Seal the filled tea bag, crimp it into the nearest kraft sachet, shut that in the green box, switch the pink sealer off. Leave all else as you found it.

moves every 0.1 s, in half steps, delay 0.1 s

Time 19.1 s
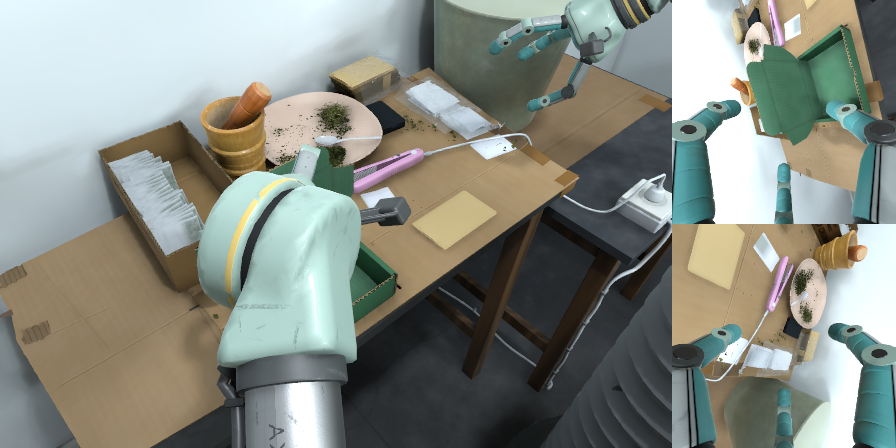C546 R571607433432570521465443574108t500440647i554531647m446531647e670602426 L485595339488566574562563453105t500560647i553469646m447469646e507579231

R453524503512486495500t500506500i496498500m504497500 L477506487497514516500t500494500i496503500m504503500
R455524503512486495500t500503500i496497500m504497500 L477506487497514516500i496503500m504503500
R456524502512486495500t500505500i496497500m504497500 L477504487497514516500t500499500i495503500m504503500
R456524502512486495500i496497500m504498500 L477506487497514516500t500496500i495503500m505503500
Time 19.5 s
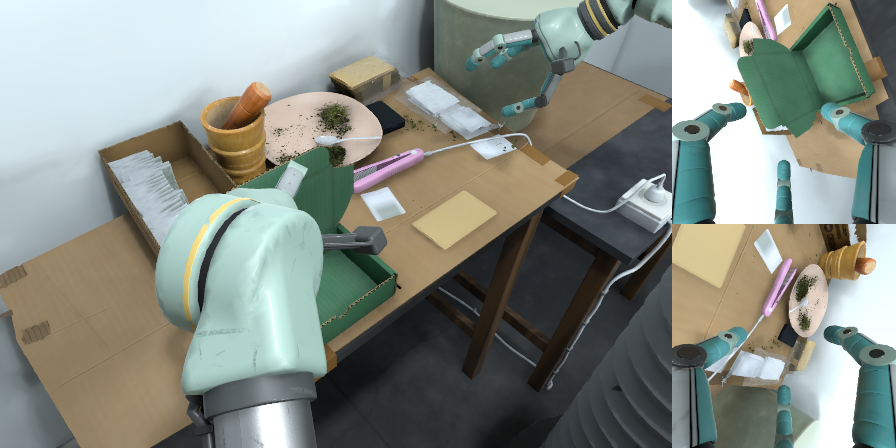C546 R562611434432571521457439566096t500446647i549529647m451528647e662604424 L480596337489566574550568447093t500554647i547473646m453473646e508579230

R455524503512488495500t500506500i496498500m504498500 L477506487498514514500t500493500i495503500m505502500
R455524503512488495500t500507500i496498500m504498500 L476506489498514514500t500494500i495503500m505502500
R455524503512486495500t500504500i496498500m504498500 L476504489497514516500t500496500i496502500m504502500
R455522503514486496500t500504500i493496500m507496500 L477504487497514516500t500495500i496502500m504503500
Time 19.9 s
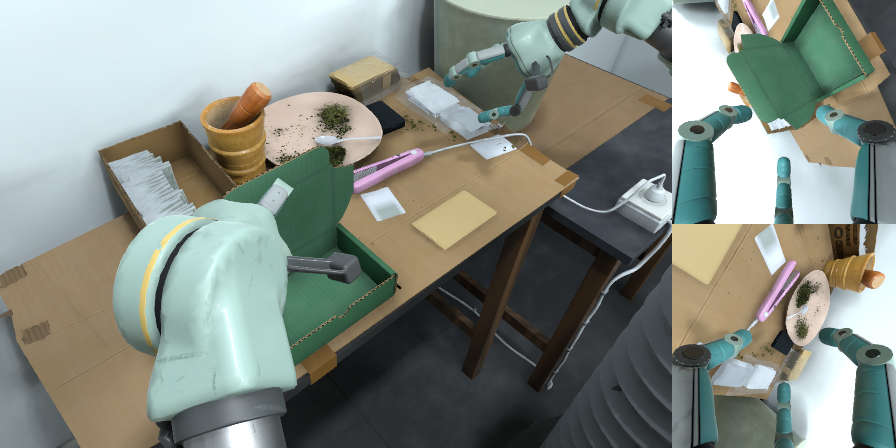C546 R553616434433571520449436558085t500452647i545526647m455526647e655606422 L475598335489566574539571442081t500548647i542476646m458476646e508581230

R455522503514486496500t500504500i496498500m504497500 L477504487497514516500t500495500i496502500m504503500
R453522503512486495500t500505500i496498500m504497500 L477506487497514516500t500495500i496502500m504503500
R455524503512486495500t500505500i496498500m504498500 L477506487497514516500t500495500i496502500m504502500
R455524503512486495500t500505500i492495500m505498500 L477506487497514516500t500495500i496503500m504502500
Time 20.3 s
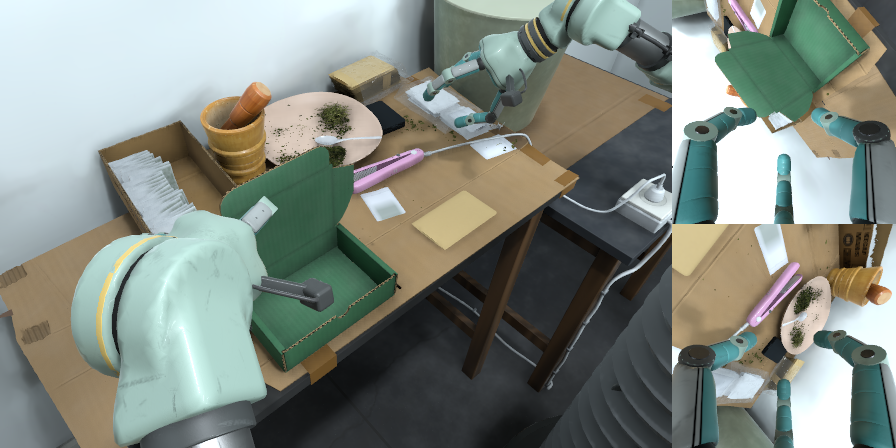C546 R544621435434572520442434548073t500458647i540523647m461522647e647607420 L470599333490567574526574438070t500543647i537479646m463479646e508582231

R455524503512488493500t500505500i496497500m505498500 L477504487497514516500t500495500i496503500m504502500
R455522503512488495500t500505500i495497500m504497500 L476504489497514516500t500495500i496503500m504502500e497520518
R454522501512486495500t500505500i495497500m504497500 L478506489498514514500t500495500i496502500m504502500
R456524502512486495500t500505500m505497500 L481508492499512512500t500495500i496502500m504503500
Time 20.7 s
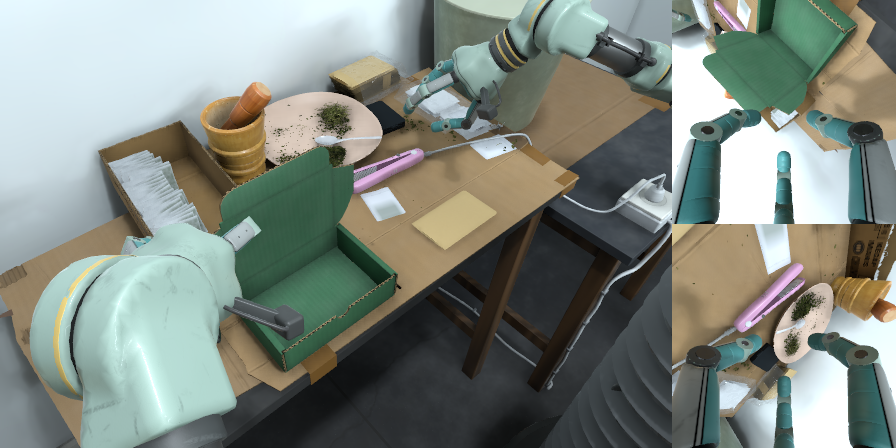C546 R535626436435573519436433538060t500464647i534519647m466520647e640606418 L465601331490567574513574434059t500537647i532482647m467481647e508584232

R455524503512486495500t500505500i495497500m505497500 L483508495499512512500t500495500i496502500m504503500
R456524502512486495500t500505500i495497500m505497500 L482510497499510512500t500495500i496502500m504502500
R462518503512488495500i495497500m505497500 L484514499499510512500i496502500m504502500
R472514502509492497500t500503499i496498499m504498499 L482520505499508510500t500498499m503501499
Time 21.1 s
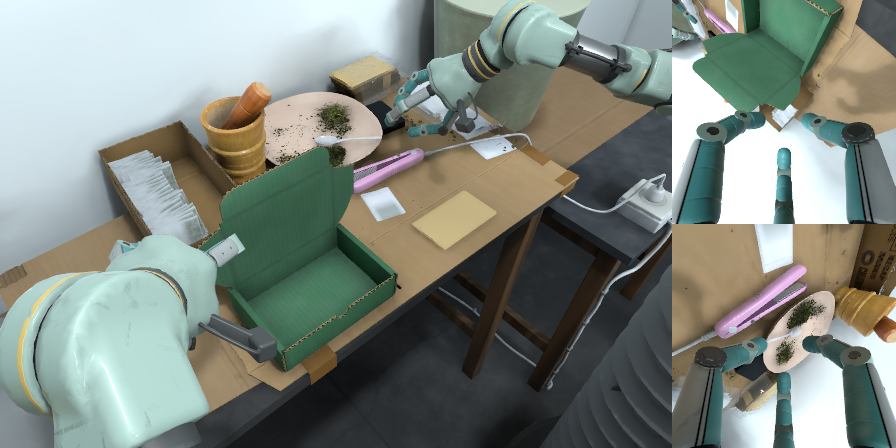C546 R527631437435574519431433527047t500470647i528516647m471516647e632605415 L461603330491567574502574433047t500530647i528484647m472484647e508587234

R485506500t500507498i491495497m509495497 L482534520500508508500t500492498i490506497m510506497
R496502501t500499500i499500500m502499500 L482552534498506506500t500498499i498501499m502501499
Rt500498501 L484566545499504504500t500494499i493504498m507504498
L487568550t500504502i503498502m497498502
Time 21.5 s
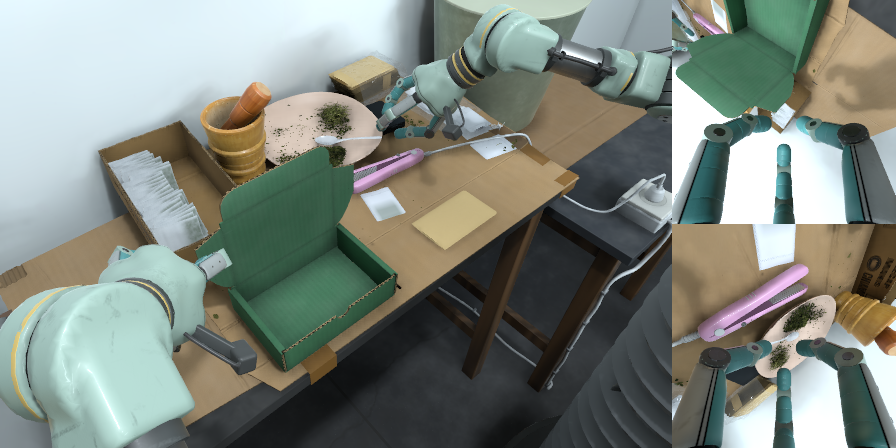C546 R522633437436574519429433521033t500475646i521512645m478512645e628604414 L457609333491567574495574433033t500524645i521488645m479488645e507592240

L492554541
L498536529t500504501
Ri501500500 L500516515
hold
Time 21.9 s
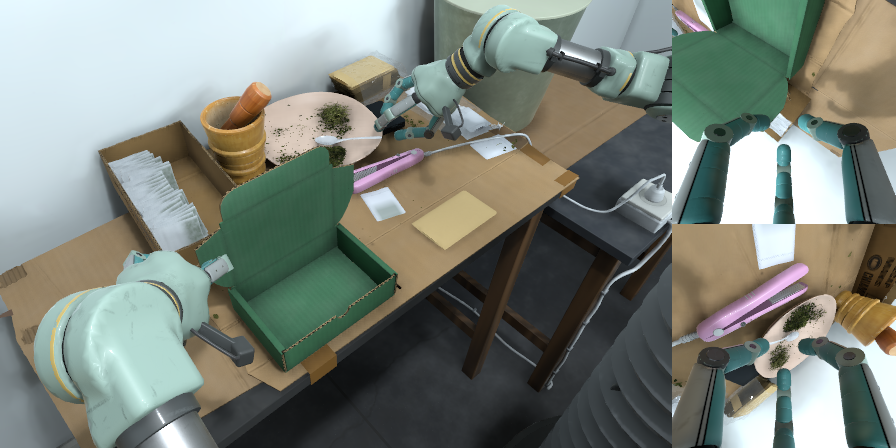C546 R522634437436574519429433521039t500472647i524514646m476513646e628604414 L455620340491567574494574433039t500527647i523487647m477486647e508600248

hold
hold
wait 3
L504494499
hold
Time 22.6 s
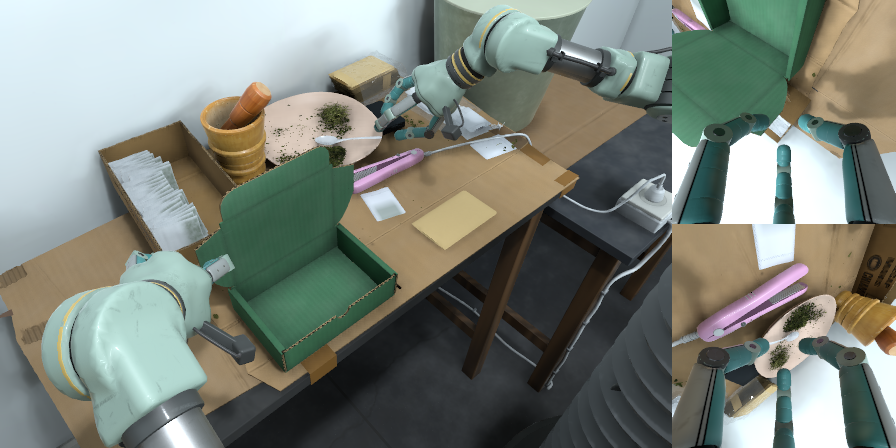C546 R522634437436574519429433522039t500472647i524514647m476513646e628604414 L455621341491567574494574433039t500528647i524486647m476486647e508600249

hold
hold
R502502499
R504510499
R506524500
